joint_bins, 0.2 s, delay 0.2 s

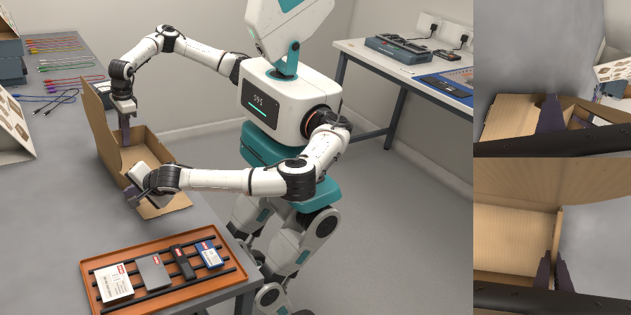R joints 111 50 -110 95 -77 85 -139, 488 -280 907, 0 0 -100, 1 -100 0, 9. L joints 97 35 -106 82 -41 40 -124, 577 14 920, 16 -77 -62, 49 -48 72, 0. Torso joints 287. Base. Camera 887 1014 1708, -47 -70 -54, -85 51 8

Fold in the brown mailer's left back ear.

128 128 128 128 128 128 128 0 128 128 128 128 128 128 128 0 128 128 128 128
